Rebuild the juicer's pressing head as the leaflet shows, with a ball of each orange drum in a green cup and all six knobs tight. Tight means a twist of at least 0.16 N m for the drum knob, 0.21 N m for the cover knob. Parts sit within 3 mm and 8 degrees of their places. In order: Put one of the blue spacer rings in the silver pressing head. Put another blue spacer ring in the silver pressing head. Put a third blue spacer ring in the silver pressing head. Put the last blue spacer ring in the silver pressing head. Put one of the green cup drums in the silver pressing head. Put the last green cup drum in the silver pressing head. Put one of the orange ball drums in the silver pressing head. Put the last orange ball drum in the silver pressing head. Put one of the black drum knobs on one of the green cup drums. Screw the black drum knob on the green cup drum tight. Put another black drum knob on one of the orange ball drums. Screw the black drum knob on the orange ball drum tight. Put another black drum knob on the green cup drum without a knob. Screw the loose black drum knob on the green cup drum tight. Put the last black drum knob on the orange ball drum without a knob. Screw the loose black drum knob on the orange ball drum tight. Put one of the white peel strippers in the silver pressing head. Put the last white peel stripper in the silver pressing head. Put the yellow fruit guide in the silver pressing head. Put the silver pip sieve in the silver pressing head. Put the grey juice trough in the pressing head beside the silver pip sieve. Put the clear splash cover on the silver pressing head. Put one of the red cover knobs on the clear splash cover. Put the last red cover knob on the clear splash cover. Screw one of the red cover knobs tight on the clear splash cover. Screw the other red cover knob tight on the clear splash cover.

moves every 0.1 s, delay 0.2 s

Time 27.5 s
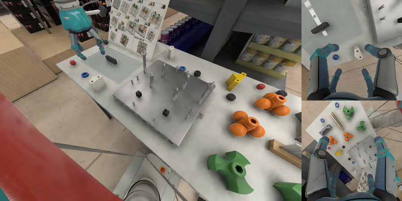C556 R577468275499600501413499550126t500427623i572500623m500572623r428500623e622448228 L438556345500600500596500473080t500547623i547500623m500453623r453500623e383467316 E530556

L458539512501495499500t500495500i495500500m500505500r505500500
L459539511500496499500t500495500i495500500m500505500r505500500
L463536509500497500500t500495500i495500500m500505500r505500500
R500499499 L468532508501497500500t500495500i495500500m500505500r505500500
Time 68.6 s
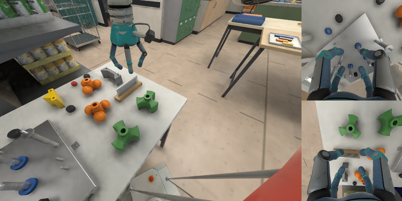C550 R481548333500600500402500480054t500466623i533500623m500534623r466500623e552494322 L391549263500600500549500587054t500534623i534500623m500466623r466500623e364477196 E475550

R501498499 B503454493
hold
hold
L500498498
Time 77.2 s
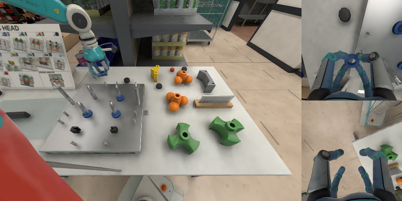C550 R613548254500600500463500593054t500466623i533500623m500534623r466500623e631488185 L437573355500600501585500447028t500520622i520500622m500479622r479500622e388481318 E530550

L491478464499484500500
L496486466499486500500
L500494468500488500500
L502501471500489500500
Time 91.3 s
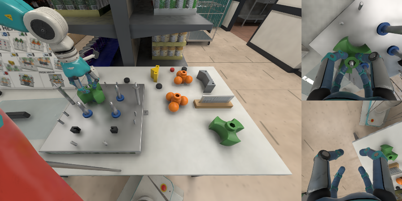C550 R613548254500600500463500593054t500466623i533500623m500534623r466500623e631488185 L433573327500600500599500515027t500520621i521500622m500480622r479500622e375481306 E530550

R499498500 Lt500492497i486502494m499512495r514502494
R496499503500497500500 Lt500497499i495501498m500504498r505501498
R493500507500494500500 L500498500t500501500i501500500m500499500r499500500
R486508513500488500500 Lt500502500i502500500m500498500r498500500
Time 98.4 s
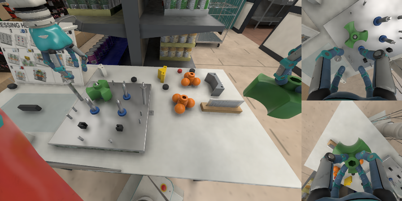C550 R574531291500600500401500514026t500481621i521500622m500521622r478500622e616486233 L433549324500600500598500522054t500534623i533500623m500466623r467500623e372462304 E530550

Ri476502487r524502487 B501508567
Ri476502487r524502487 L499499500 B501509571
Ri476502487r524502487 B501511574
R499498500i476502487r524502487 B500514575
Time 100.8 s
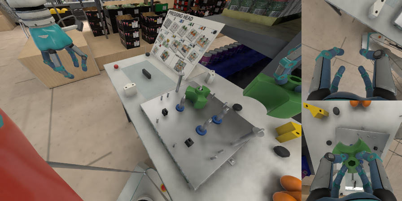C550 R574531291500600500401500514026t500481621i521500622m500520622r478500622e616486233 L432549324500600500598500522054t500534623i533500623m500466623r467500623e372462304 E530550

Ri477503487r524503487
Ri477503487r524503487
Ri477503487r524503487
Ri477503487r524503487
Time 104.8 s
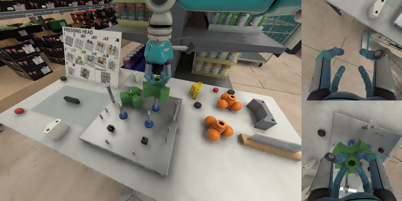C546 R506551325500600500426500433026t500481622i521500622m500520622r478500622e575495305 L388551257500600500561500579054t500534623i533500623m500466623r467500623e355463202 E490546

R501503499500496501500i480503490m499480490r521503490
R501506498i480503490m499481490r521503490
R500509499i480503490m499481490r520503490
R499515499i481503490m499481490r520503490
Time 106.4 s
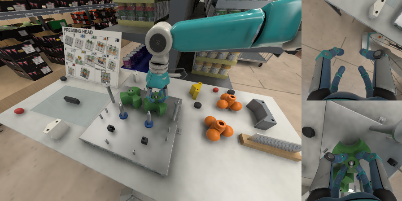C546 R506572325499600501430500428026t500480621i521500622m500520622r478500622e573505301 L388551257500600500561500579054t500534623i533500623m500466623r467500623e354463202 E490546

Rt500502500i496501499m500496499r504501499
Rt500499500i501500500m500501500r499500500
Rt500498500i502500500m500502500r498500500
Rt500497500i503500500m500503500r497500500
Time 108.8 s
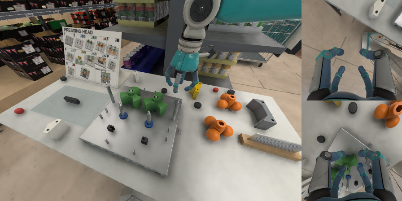C546 R527557325499600501454500411045t500471623i530500623m500529623r471500623e596494301 L388551257500600500561500579054t500534623i533500623m500466623r467500623e354463203 E490546

R540513475499484500500
R543517473499482500500
R544521471500481500500
R543523470500482500500
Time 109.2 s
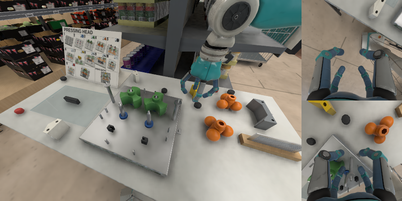C546 R542560317499600500473500404052t500467623i533500623m500532623r467500623e610493295 L388551257500600500561500579054t500534623i533500623m500466623r467500623e354463203 E490546

R539522473500483500500
R532519478500485500500
R521514485500490500500
R512509492500494500500
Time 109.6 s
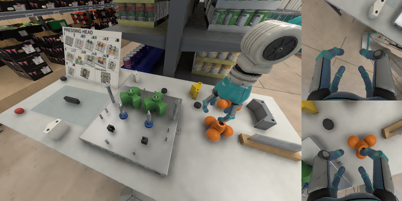C546 R560570305500600500499500400053t500467623i534500623m500533623r467500623e624491284 L388551258500600500561500579054t500534623i533500623m500466623r467500623e354463203 E490546

R505504497
hold
hold
hold
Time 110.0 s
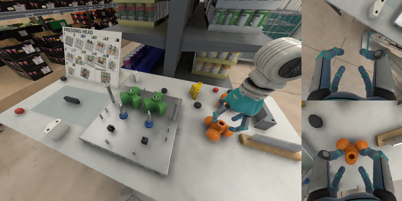C546 R567575301500600500510500401053t500467623i534500623m500533623r467500623e628490280 L388551258500600500561500579054t500534623i533500623m500466623r467500623e354463203 E490546

hold
hold
hold
hold
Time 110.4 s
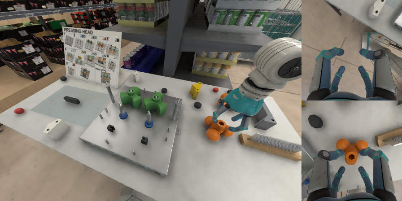C546 R567575301500600500510500401053t500467623i534500623m500533623r467500623e628490280 L388551257500600500561500579054t500534623i533500623m500466623r467500623e355463203 E490546

R500502500
R500506499
R500510498
R500512498
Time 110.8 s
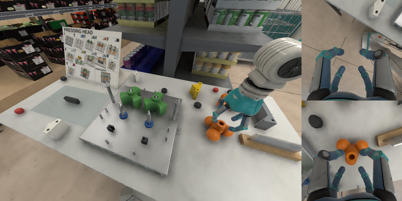C546 R566576301500600500510500401053t500467623i534500623m500533623r467500623e628491280 L388551257500600500561500579054t500534623i533500623m500466623r467500623e355463203 E490546

R500510499
R500507499
hold
R500500500
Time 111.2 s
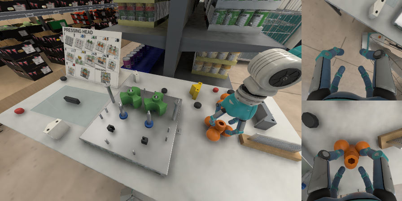C546 R567581301500600500510500401053t500467623i534500623m500533623r467500623e627494280 L388551257500600500561500579054t500534623i533500623m500466623r467500623e354463203 E490546

hold
Rt500507500i492500500m500492500r508500500
Rt500511500i489500500m500489500r512500500
Rt500511500i489500500m500489500r512500500
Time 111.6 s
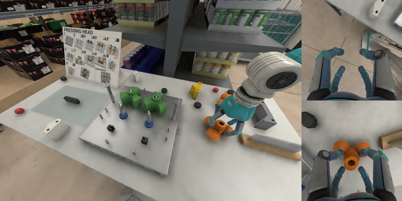C546 R567582301500600500510500401053t500467623i534500623m500533623r467500623e627494279 L388551257500600500561500579054t500534623i533500623m500466623r467500623e355463203 E490546

Rt500510500i489500500m500490500r510500500
Rt500504499i493500498m500493498r507500498
Rt500509496i486500494m500485494r515500493
Rt500515492i479500488m500477487r523500487
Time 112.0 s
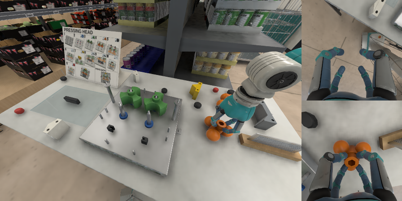C546 R566582301500600500510500401032t500478623i523500623m500523623r478500623e627494279 L388551257500600500561500579054t500534623i533500623m500466623r467500623e355463203 E490546

Rt500516491i478500487m500476486r523500486
R500495499i479500488m500477487
R500490499t500515492m500478488r522500488
R500485500
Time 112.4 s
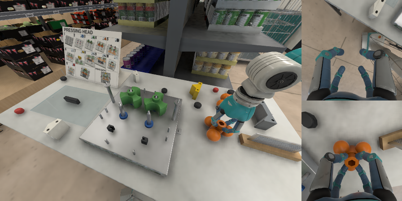C546 R567582301500600500510500401028t500479622i520500622m500521622r480500622e627494279 L388551257500600500561500579054t500534623i533500623m500466623r467500623e354463203 E490546

R500484500
R500487499
R500493499
hold
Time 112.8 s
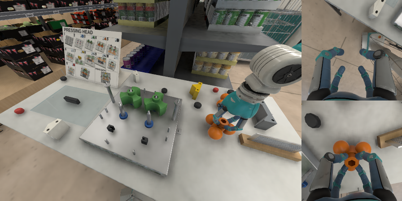C546 R566578301500600501510501401028t500479622i520500622m500521622r480500622e628492280 L388551257500600500561500579054t500534623i533500623m500466623r467500623e354463203 E490546

hold
R500491500
R500483500
R500470500
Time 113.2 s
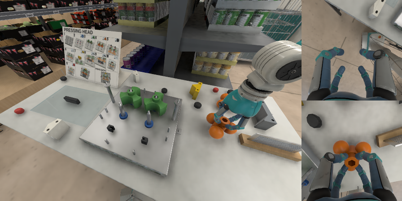C546 R566576301500600500510500401028t500479622i520500622m500521622r480500622e628491280 L388551257500600500561500579054t500534623i533500623m500466623r467500623e354463202 E490546

R500458499
R501448500
R501445500499500500500
R501447501
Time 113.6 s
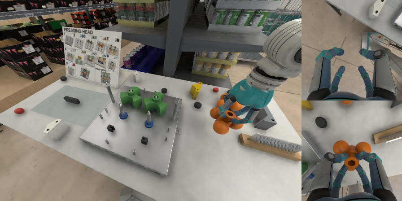C546 R566565301500600501510501401028t500479622i520500622m500521622r480500622e630484280 L388551257500600500561500579054t500534623i533500623m500466623r467500623e354463202 E490546

R502451502
R502456502
R501462501
R500476501
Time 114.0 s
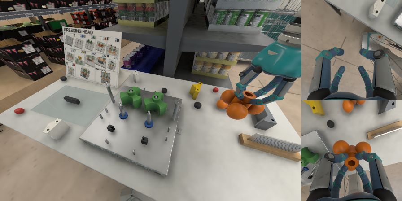C546 R567543301499600500510500401028t500479622i520500622m500521622r480500622e633471279 L388551257500600500561500579054t500534623i533500623m500466623r467500623e355463203 E490546

R500488501
hold
hold
R500498499
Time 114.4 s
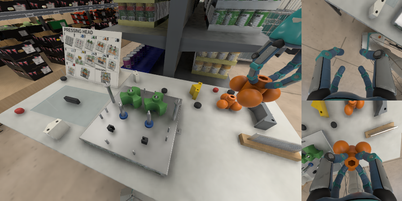C546 R567533302499600500510500401028t500479622i520500622m500521622r480500622e634465278 L388551258500600500561500579054t500534623i533500623m500466623r467500623e355463203 E490546

hold
hold
hold
R500498499
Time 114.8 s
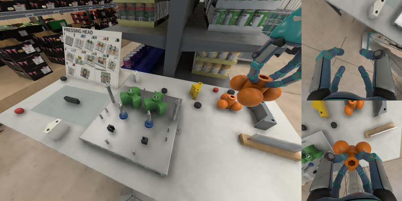C546 R567533302499600500510500401028t500479622i520500622m500521622r480500622e634465278 L388551257500600500561500579054t500534623i533500623m500466623r467500623e354463203 E490546

hold
hold
R500498499 B500500504
B500500517
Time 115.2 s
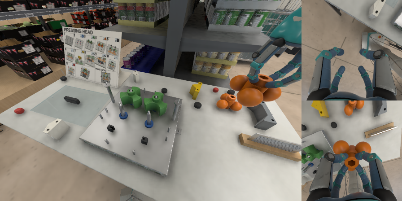C546 R567533302499600500510500401028t500479622i520500622m500521622r480500622e634465278 L388551257500600500561500579054t500534623i533500623m500466623r467500623e354463203 E490546

Ri480499489r522499488 B500500536
B500501552
R499498500 L499499498 B499502560
B499503561
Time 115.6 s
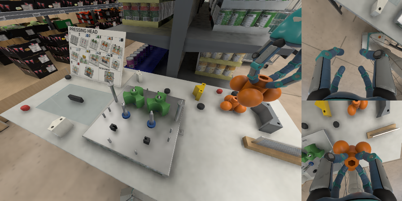C546 R567533302499600500510500401028t500479622i520500622m500521622r480500622e634465278 L388551258500600500561500580054t500534623i533500623m500466623r467500623e354463203 E490546

B500505557
B501506546
B500508528
Ri480499489r522499488 L500499501
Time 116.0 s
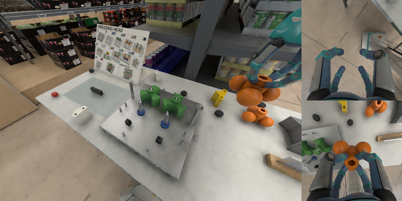C546 R567533302499600500510500401028t500479622i520500622m500521622r480500622e634465278 L388551257500600500561500579054t500534623i533500623m500466623r467500623e354463203 E490546

R502497497i480499489r522499488 L501497500
Ri480499489r522499488 L501497498
Ri480499489m500477487r522499488
Ri480499489r522499488
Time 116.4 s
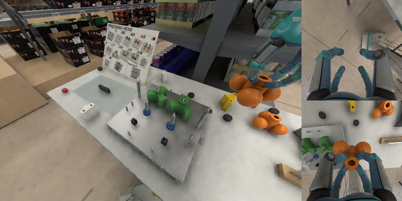C546 R567533302499600500510500401028t500479622i520500622m500521622r480500622e634465278 L388551257500600500561500580054t500534623i533500623m500466623r467500623e354463202 E490546

Ri480499489r522499488
Ri480499489r521499488
Ri480499489r521499488
Ri480498489r521498488
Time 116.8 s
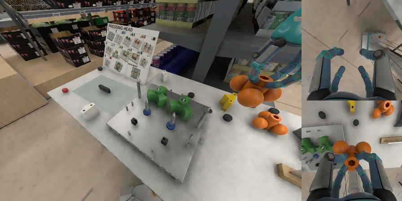C546 R567533302499600500510500401028t500479622i520500622m500521622r480500622e634465278 L388551257500600500561500579054t500534623i533500623m500466623r467500623e355463202 E490546

Ri480498489r522498488
R498497501500501500500i480498489r522498488 L500499500 B500500500
R492496502500503500500i480498489r522498488
R482496505500507500500i480498489r521498488
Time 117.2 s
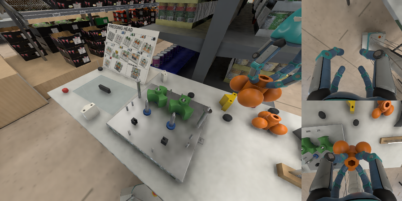C546 R567533302499600500510500401028t500479622i520500622m500521622r480500622e634465278 L388551257500600500561500579054t500534623i533500623m500466623r467500623e355463202 E490546

R468499511500512500500i480498489r521498488
R456504515500515499500i480498489r521498488
R448508517500518499500i480498489r521498488
R444509517501520499500i480498489r521498488
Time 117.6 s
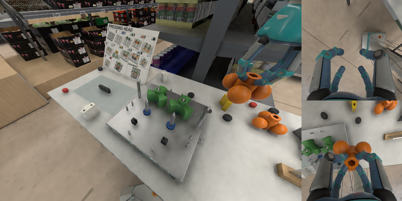C546 R559533304499600500500500400028t500479622i520500622m500521622r480500622e628469285 L388551258500600500561500579054t500534623i533500623m500466623r467500623e354463203 E490546

R442510515501521500500i480498489r521498488
R442511513501520500500i480498489r521498488
R442511512501520500500i480498489r521498488
R442511511500521500500i480498489r521498488
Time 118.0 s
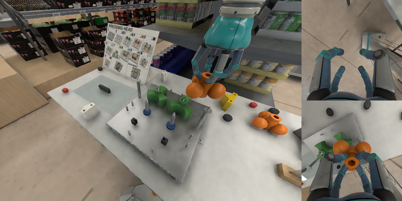C546 R536538311500600500471500404028t500479622i520500622m500520622r480500622e607480300 L388551257500600500561500579054t500534623i533500623m500466623r467500623e355463202 E490546

R442512511500521500500i480498489r521498488
R446512510501519500500i480498489r521498488
R455511508501516500500i480498489r521498488
R468510505501512500500i480498490r521498489
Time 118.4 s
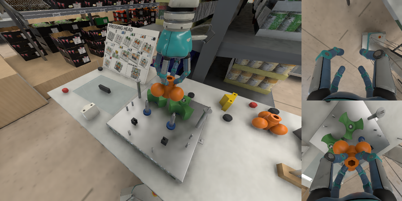C546 R511544317500600499444499417028t500479622i520500622m500520622r480500622e582487307 L388551257500600500561500579054t500534623i533500623m500466623r467500623e355463202 E490546

R483509503501507500500i480498490r521498489
R494507501i480498490r521498489
Ri480498490r521498489
Ri480498490r521498489
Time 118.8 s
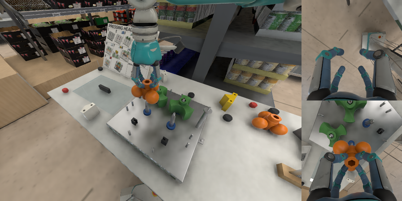C546 R496549320501600500430500429028t500479622i520500622m500520622r480500622e567491307 L388551257500600500561500579054t500534623i533500623m500466623r467500623e355463202 E490546

R500497499i480498490r521498489
Ri480498490r521498489
R500499499501501501500i481497490m499479488r520497489
R500501498501502501500t500514493i482497491m499480489r519497490
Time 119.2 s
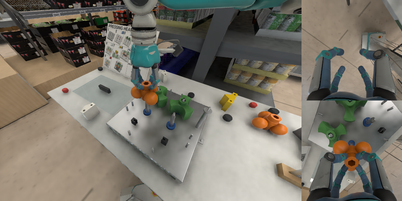C546 R496551320501600500429500429028t500479622i520500622m500520622r480500622e566492306 L388551257500600500561500579054t500534623i533500623m500466623r467500623e355463202 E490546

R500503497501503501500t500513493i483497491m499480489r519497490
R500506497i483497492m499481490r518497491
R500510498i483497492m499481490r518497491
R500516499i484497492m499481490r517497491
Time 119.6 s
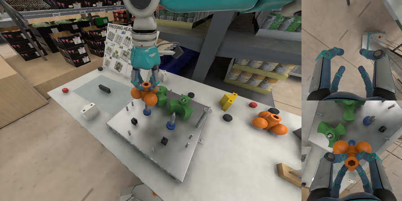C546 R496552319499600501427500431028t500479622i520500622m500520622r480500622e567493306 L388551257500600500561500579054t500534623i533500623m500466623r467500623e354463202 E490546

R500521499t500513494i484497492m499482490r517497491
R500525499i484497492m499482490r517497491
R500525499i484497493m499482491r517497492
R500521499i484497493m499482491r517497492
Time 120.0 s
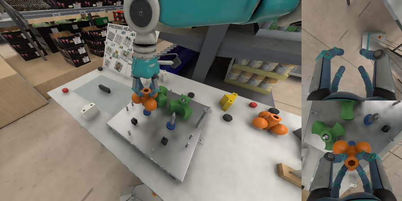C546 R496559319499600501427500432028t500479622i520500622m500520622r480500622e566497305 L388551257500600500561500579054t500534623i533500623m500466623r467500623e355463202 E490546

R500517499i484497493m499482491r517497492
R500513499i484497492m499482491r517497492
R500508498i484497492m499482491r517497492
R500503498i484497492m499482491r517497492
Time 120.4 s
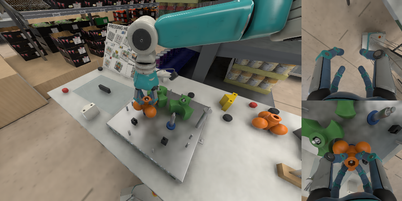C546 R496570319499600501427500432028t500479622i520500622m500520622r480500622e565501302 L388551257500600500561500579054t500534623i533500623m500466623r467500623e355463202 E490546

Ri484497493m499482491r517497492
Ri484497493m499482491r517497492
Ri484497493m499482491r517497492
Ri484497493m499482491r517497492 E494498
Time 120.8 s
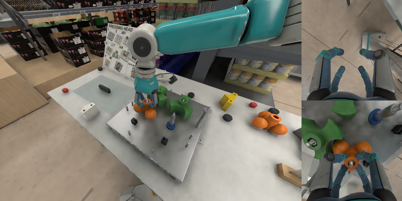C546 R496572319499600501427500432028t500479622i520500622m500520622r480500622e565503301 L388551257500600500561500579054t500534623i533500623m500466623r467500623e354463202 E490546

Ri484497493m499482491r517497492 E474493
Ri484496493m499482491r517497492 E451486
Ri484496493m499482491r517496492 E439483
Ri484496493m499482491r517496492 E450486
Ri484496493m499482491r517496492
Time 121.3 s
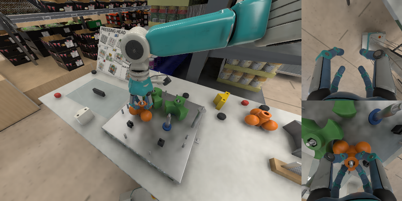C545 R488573318499600501433500426028t500479622i520500622m500520622r480500622e558503306 L386552248500600500554500584054t500534623i533500623m500466623r467500623e357464190 E485545

Ri484496492m499483491r517496491
Ri484496492m499483491r517496491
Ri484496493m499483492r517496492
Ri485496493m499483492r517496492
